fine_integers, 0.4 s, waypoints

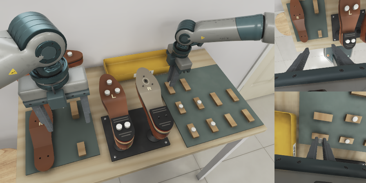R 651 -17 59, 0 0 -100, -98 -17 0, 17. L 368 373 257, 0 -1 -100, 18 -98 1, 83. Base. Camera 77 268 736, 61 -14 -78, -14 -99 7
65112,-1673,5941,-24048,20182,52,1686,36809,37286,25731,31233,2777,-55,8337,0,0,0

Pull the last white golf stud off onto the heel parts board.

65275,-1962,2903,-24034,20168,10,0,36804,37283,25732,31233,2778,-57,8337,10,2,2
